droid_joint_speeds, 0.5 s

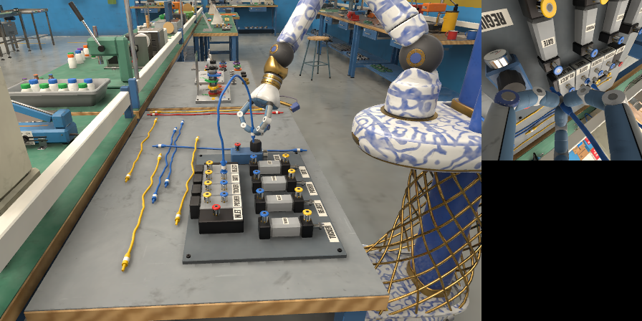R joints 41 39 38 120 45 16 -104, 537 52 924, 36 48 -80, 54 59 60, 9, tips 0 -12 131, 10 5 132, -12 6 131. Torso joints 570. Base. Camera 614 987 1309, -4 -89 -45, -100 5 -1

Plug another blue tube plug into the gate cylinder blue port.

[-0.07, 0.07, 0.07, 0.02, 0.04, -0.16, 0.02, 1.00, 0.000, 0.004, -0.002, 0.005, -0.004, 0.002, -0.002, -0.004, 0.002, 0.000, 0.000, 0.000, 0.000]
